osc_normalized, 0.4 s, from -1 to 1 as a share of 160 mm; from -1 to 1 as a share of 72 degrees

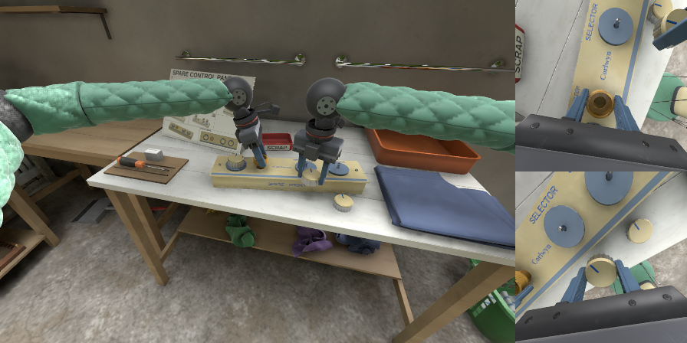R 616 -106 92, 1 0 -100, -50 -87 0, 50. L 707 34 86, 0 -35 -94, -100 0 0, 45. Base. Camera 150 7 439, 81 6 -59, 8 -100 0

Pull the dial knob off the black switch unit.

[-0.051, 0.001, -0.388, 0.000, 0.000, 0.000, 0.26, -0.301, -0.005, 0.135, 0.000, 0.000, 0.000, 0.36, 0.000, 0.000, 0.000]
